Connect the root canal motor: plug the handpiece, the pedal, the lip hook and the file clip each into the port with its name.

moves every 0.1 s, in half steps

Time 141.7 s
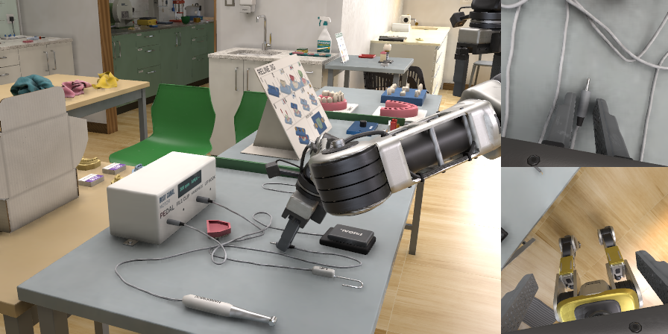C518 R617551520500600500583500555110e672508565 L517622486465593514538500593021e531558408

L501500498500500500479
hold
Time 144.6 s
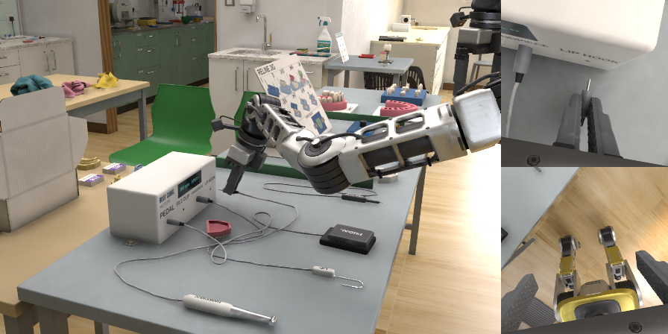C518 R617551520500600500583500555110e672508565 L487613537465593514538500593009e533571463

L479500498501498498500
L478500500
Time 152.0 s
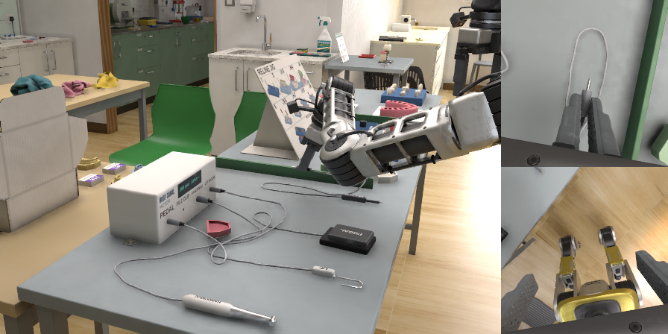C518 R617551520500600500583500555110e672508565 L531607560468592521537492592009e544574479

L432502418496500500500
L431502420495500502500
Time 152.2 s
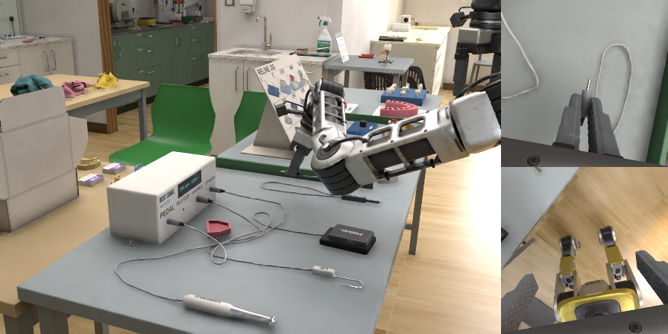C518 R617551520500600500583500555110e672508565 L523607551468593520537493592009e539575471

L431502420
L431502420497500501500e468492424
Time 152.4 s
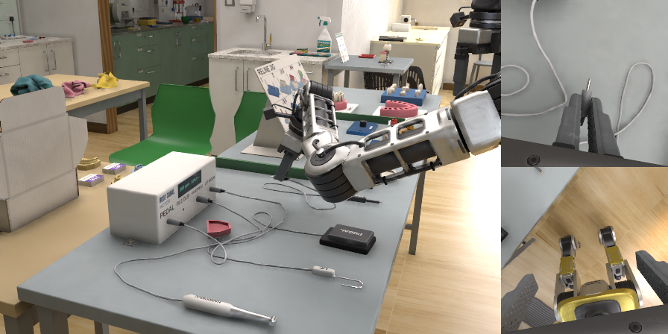C518 R617551520500600500583500555110e672508565 L516607543467593519538495593009e535576463

L431500420497498501500e470484425
L431500420496498500500
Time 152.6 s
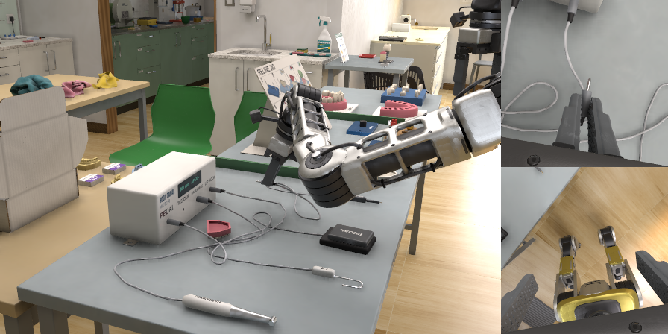C518 R617551520500600500583500555110e672508565 L508607534467593518537496593009e532574455

L432502418496500500500
L431502420
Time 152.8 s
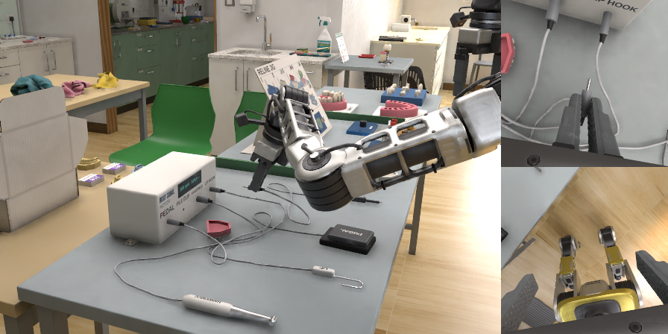C518 R617551520500600500583500555110e672508565 L501607526467593516537497593009e530572447

L431502420497500503500
L430502422
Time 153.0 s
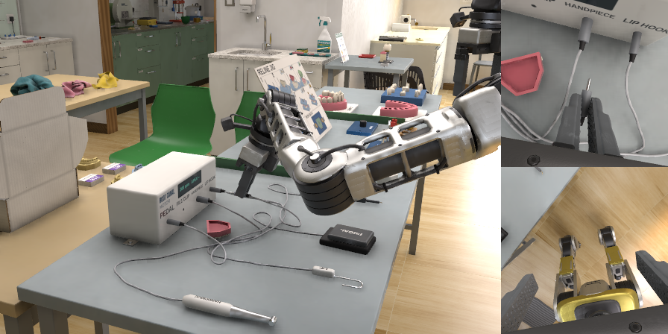C518 R617551520500600500583500555110e672508565 L493608517466593515537498593009e528571440

L431512437497500501500
L432522455
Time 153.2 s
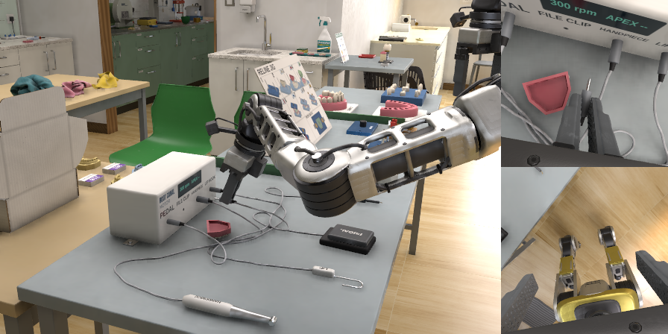C518 R617551520500600500583500555110e672508565 L485609510466593515537499593009e528569434

L444526477
L460522492
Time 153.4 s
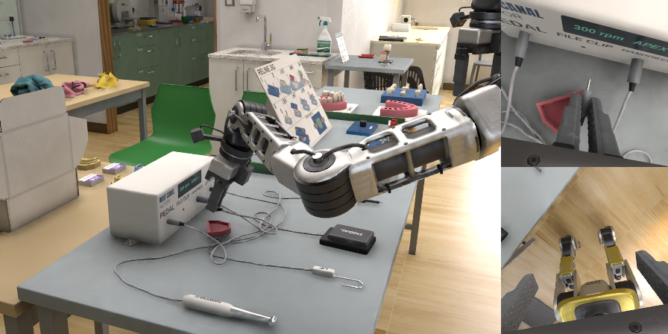C518 R617551520500600500583500555110e672508565 L479612507466593514537499593009e528569434

L481512499
L496504500
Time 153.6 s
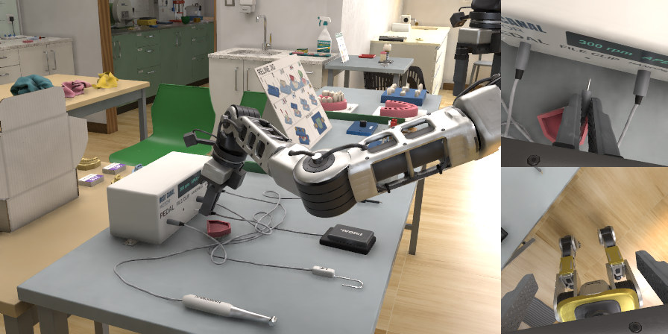C518 R617551520500600500583500555110e672508565 L476613507466593514537499593009e528569435

hold
hold
L492500499
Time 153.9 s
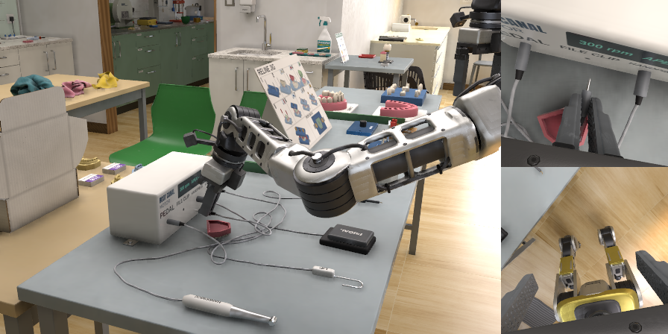C518 R617551520500600500583500555110e672508565 L476613507465593514537500593009e528569435

L484500498
L479500498
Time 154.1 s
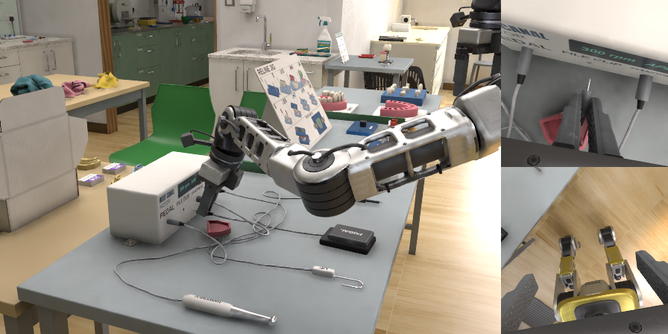C518 R617551520500600500583500555110e672508565 L475613506466593514537500593009e528569435

L478500502
L478498506
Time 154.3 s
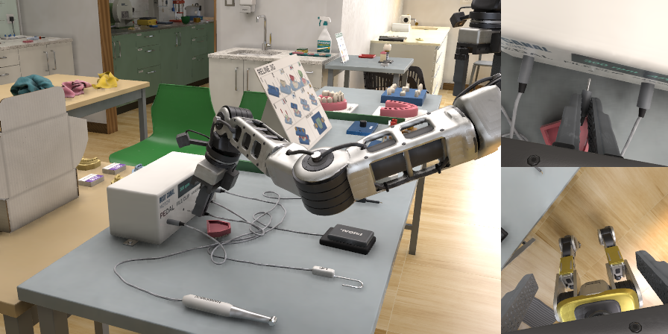C518 R617551520500600500583500555110e672508565 L472613507466593514537499593009e528569437

L480498507
L479500509
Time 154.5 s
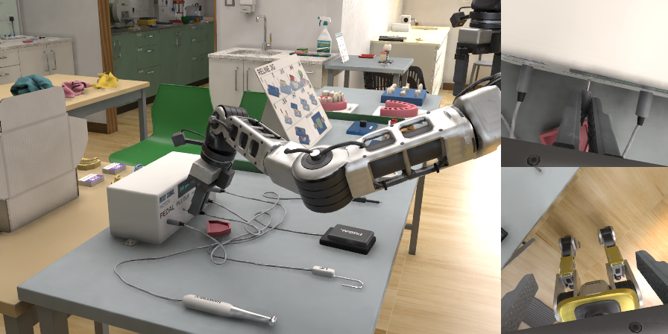C518 R617551520500600500583500555110e672508565 L470613507466593514537500593009e528569439

L475502509499500502500
L475502509
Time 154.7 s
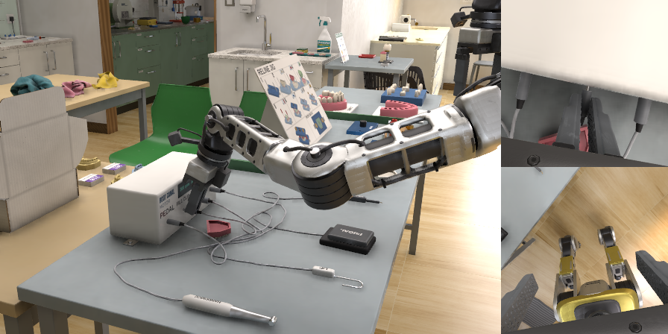C518 R617551520500600500583500555110e672508565 L469613508466593513537500593009e528568441

L472502510
L475502509
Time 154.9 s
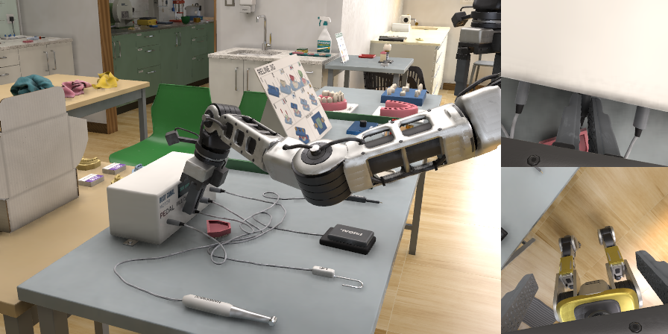C518 R617550520500600500583500555110e672508565 L468613508467593513537500593009e528568444

hold
hold
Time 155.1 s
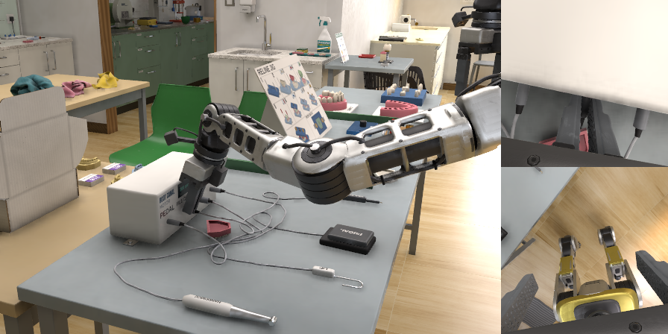C518 R618550520500600500583500555110e672508565 L468613508468594512537501593009e528568444

L490502504
L497502501
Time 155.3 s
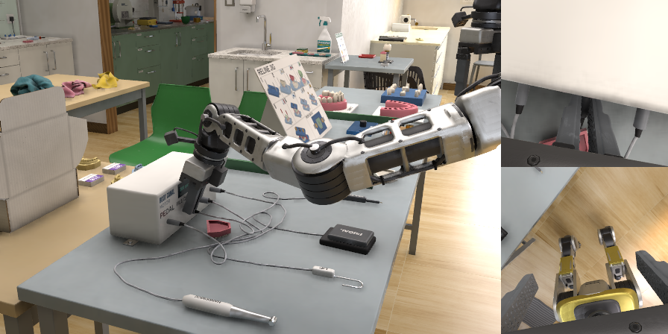C518 R617551520500600500583500555110e672508565 L468613508467594512537501593009e527568444

L500502500
L503500499
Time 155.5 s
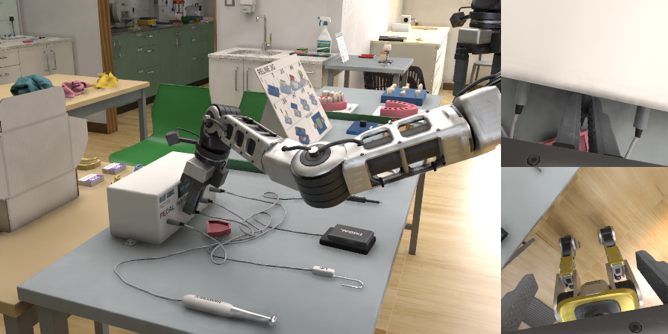C518 R617551520500600500583500555110e672508565 L468613508466593513537500593009e527568442

hold
hold
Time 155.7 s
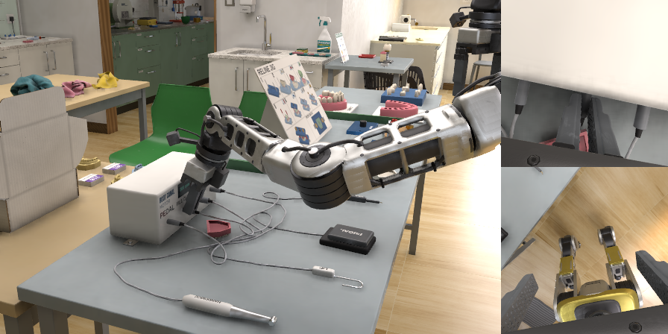C518 R617551520500600500583500555110e672508565 L468613508465593514537500593009e527569441

hold
L502500501500500500516
hold
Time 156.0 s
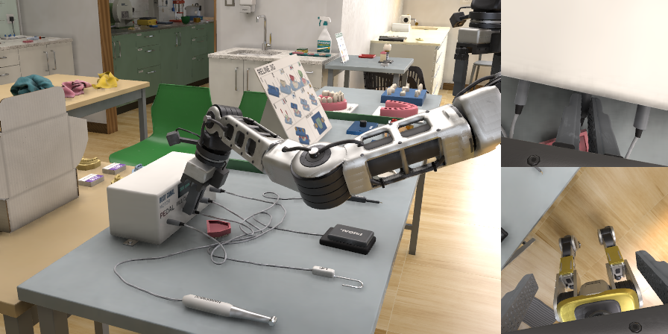C518 R617551520500600500583500555110e672508565 L468613508465593514537500593009e527569442

hold
hold
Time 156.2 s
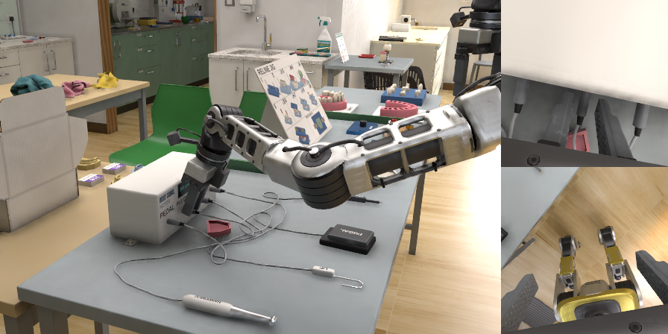C518 R617551520500600500583500555110e672508565 L468613508465593514537500593025e528569441

L498502499
hold
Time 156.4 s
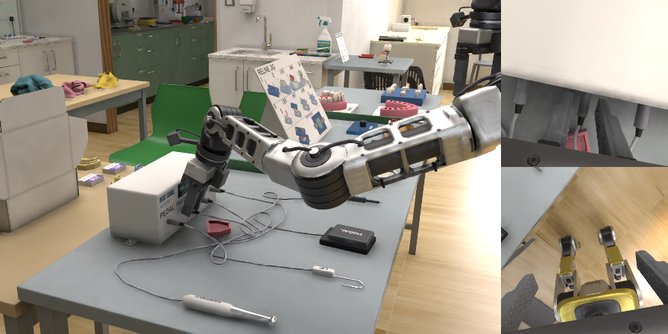C518 R617551520500600500583500555110e672508565 L468613508465593514537500593025e528569441

L500500500
hold
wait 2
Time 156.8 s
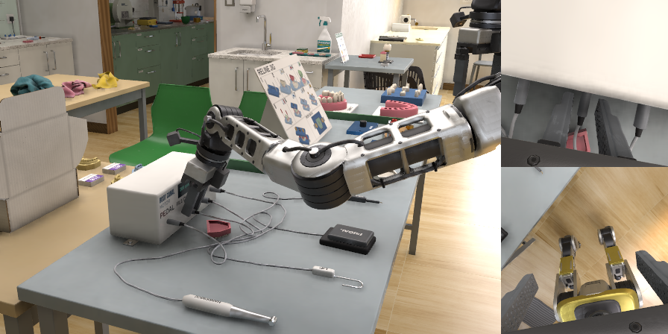C518 R617551520500600500583500555110e672508565 L468613508465593514537500593025e528569441

L508478497500500500503
L518454492500500500504
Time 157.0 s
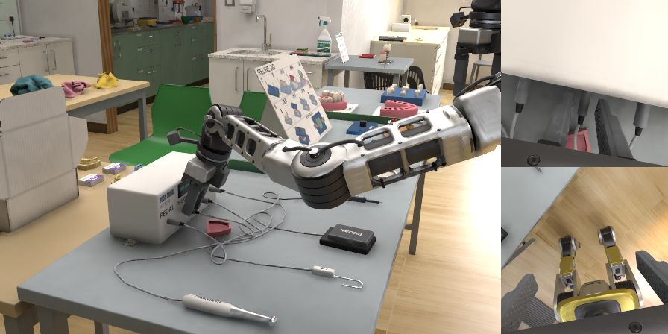C518 R617551520500600500583500555110e672508565 L468612508465593514537500593028e527568441

L529430488
L536420487e490470472
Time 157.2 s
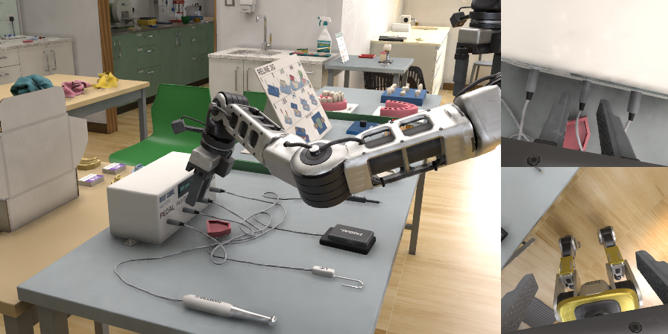C518 R617551520500600500583500555110e672508565 L471604507465593514537500593029e527566438

L543416485
L545420484
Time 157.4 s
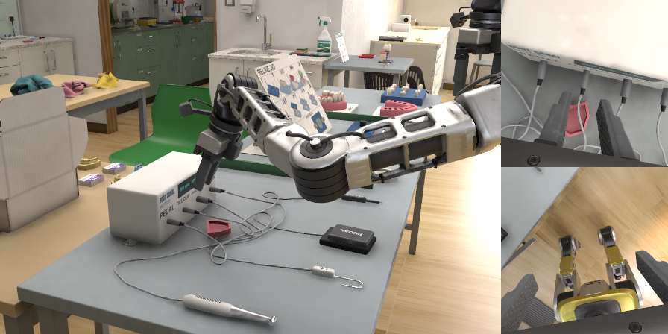C518 R617551520500600500583500555110e672508565 L476595505465593514537500593029e526563435

L536438487
L523458490
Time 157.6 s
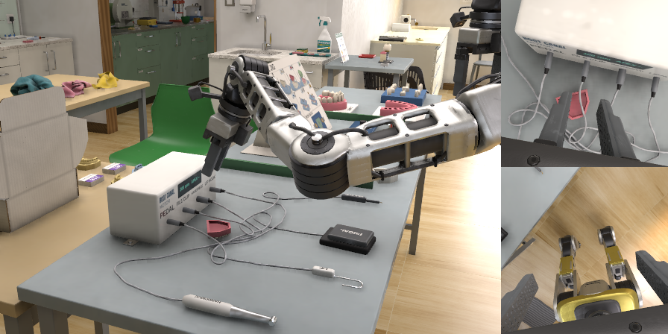C518 R617551520500600500583500555110e672508565 L480588503465593514537500593029e525561433

L512480496
L504494500
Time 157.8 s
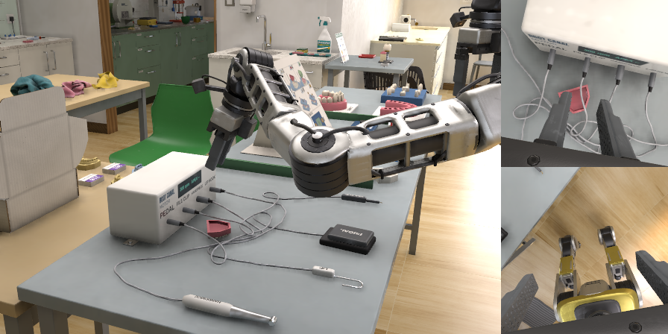C518 R617551520500600500583500555110e672508565 L481585503465593514537500593029e525560432

hold
hold
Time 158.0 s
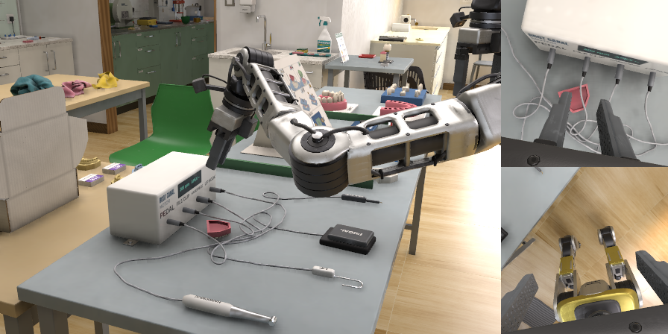C518 R617551520500600500583500555110e672508565 L482585503465593514537500593029e525560432

hold
hold
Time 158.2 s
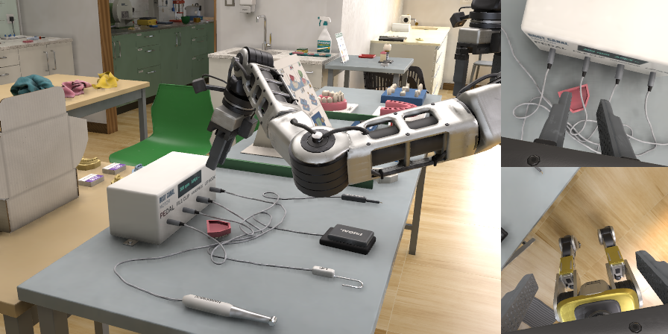C518 R617551520500600500583500555110e672508565 L482585503465593514537500593029e525560432

hold
hold
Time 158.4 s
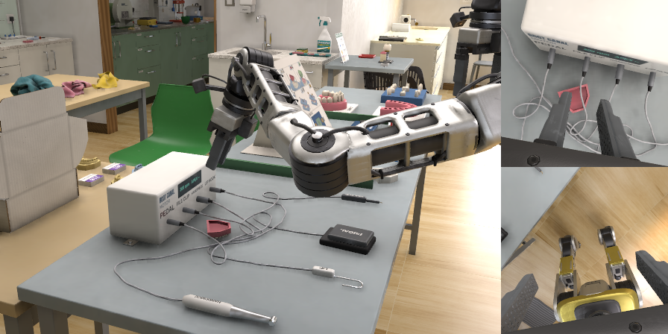C518 R617551520500600500583500555110e672508565 L482585503465593514537500593029e525560432

hold
hold
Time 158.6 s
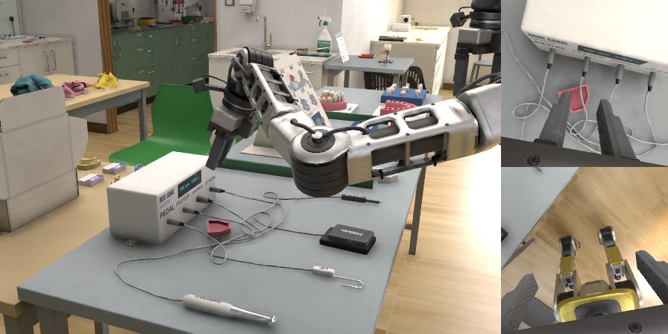C518 R617551520500600500583500555110e672508565 L482585503465593514537500593029e525560432

done
